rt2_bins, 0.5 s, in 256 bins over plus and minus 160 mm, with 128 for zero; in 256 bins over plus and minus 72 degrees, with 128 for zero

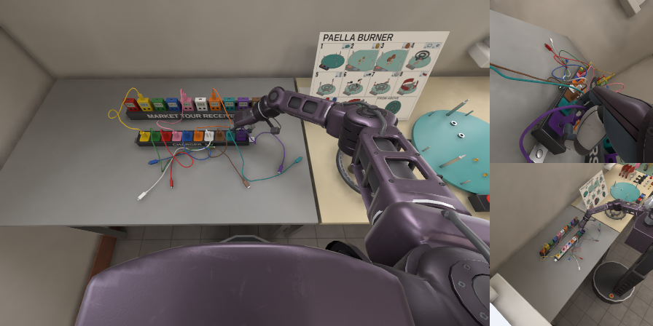R 541 14 844, 10 14 -98, -3 99 14, 6, tips 14 25 91, 15 50 93, 6 38 53, -8 36 47, -18 35 43. Base. Head 0 63. Camera 113 -3 1434, 45 0 -89, 0 -100 0

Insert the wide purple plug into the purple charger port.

0 130 129 130 127 128 132 255 128 128 128 128 128 128 128 128 128 128 128 128 128 128 128 128 128 128 128 128
